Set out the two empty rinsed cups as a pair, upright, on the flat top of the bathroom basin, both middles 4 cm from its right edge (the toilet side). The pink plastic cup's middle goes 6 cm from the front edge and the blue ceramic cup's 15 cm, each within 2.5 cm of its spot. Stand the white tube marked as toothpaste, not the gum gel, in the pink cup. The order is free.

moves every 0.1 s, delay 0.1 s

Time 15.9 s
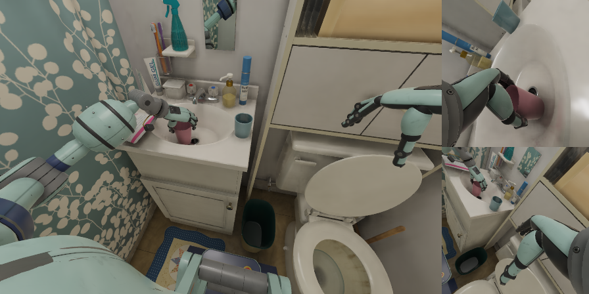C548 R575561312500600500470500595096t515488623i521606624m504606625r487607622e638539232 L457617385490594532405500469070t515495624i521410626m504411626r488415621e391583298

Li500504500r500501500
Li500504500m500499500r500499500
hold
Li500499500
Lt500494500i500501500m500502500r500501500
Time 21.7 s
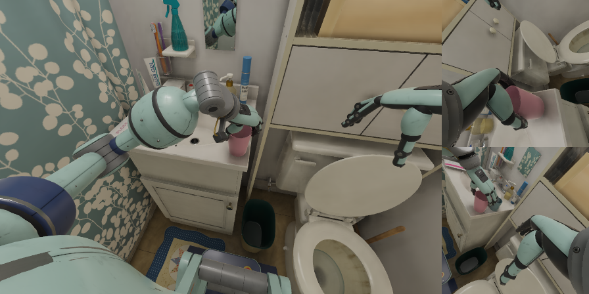C548 R575561312500600500470500595096t515488623i521606624m504606625r487607622e638539232 L512589345490594533405500470075t514499624i521410625m504409625r487412622e423581316

L500477499m500494500r500492500
L499480498
L499485498
hold
L500497499
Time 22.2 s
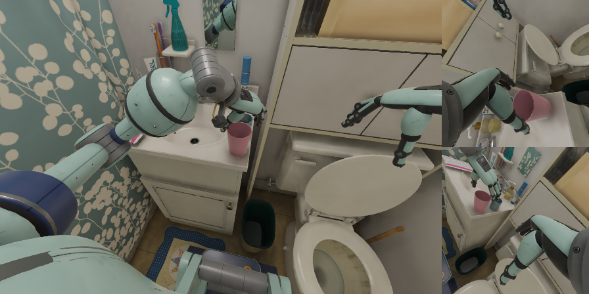C548 R575561312500600500470500595096t515488623i521606624m504606625r487607622e638539232 L512579345490594533405500470093t514507624i521400625m504400625r487400622e425575319

hold
Lt501499500
L499499499t501497500i500503500m500502500r500502500
L491495503t500494500i500506500m500505500r500505500
L481490509501499501500t500491500i500509500m500508500r500508500
L469484516t500490500i500510500m500510500r500510500
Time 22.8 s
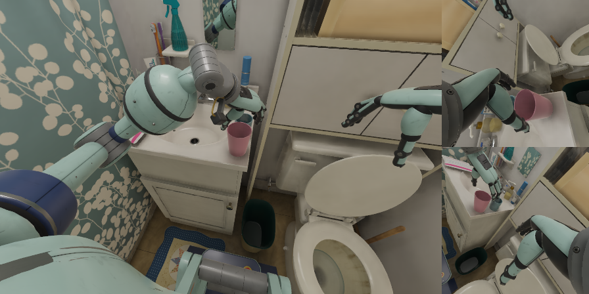C548 R575561312500600500470500595096t515488623i521606624m504606625r487607622e638539232 L511578346490594533405500469087t515504624i521403625m504402625r487402622e424575319

L460480521502498501500t500489500i500510500m500511500r500511500
L456479524503497501500t500489500i500511500m500511500r500511500
L455480524503497501500t500489500i500506500m500511500r500511500
L454482524502497501500t500496500i500505500m500505500r500505500
L453483524503496501500t500497500i500504500m500505500r500504500
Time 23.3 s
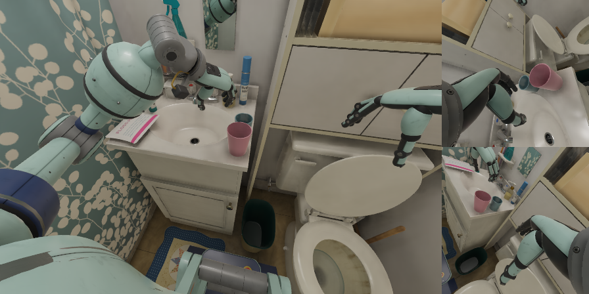C548 R575561312500600500470500595096t515488623i521606624m504606625r487607622e638539232 L491569358487592536406500466055t515488624i521418625m504418625r487418622e409568317

L454484524503496501500t500499500i500502500m500501500
L453485525503496502500t500494500i500503500m500502500
L453487525503496502500t500499500
L454488525503496501500t500498500m500502500
L453490525503496501500t500501500m500501500
